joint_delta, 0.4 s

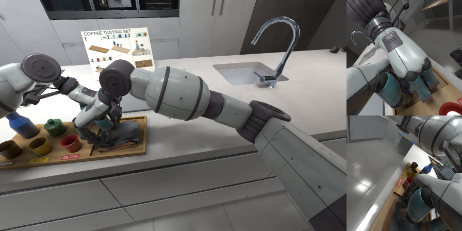R joints 101 12 -72 105 81 -72 -8, 543 259 968, -1 0 -100, -12 99 0, 25, tips 21 35 153, 29 80 155, 6 81 154. L joints 102 70 -70 112 111 -68 -46, 616 268 971, 0 -1 -100, -12 99 0, 25, tips 21 -35 153, 30 -80 154, 6 -81 154. Torso joints 405. Base. Head 0 42. Camera 230 0 1363, 74 0 -67, 0 -100 0

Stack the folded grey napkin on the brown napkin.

R516504518506520483504499t500500500i500500500m500500500 L517490515502505479524499t500499500i500499500m500500500 B500500500
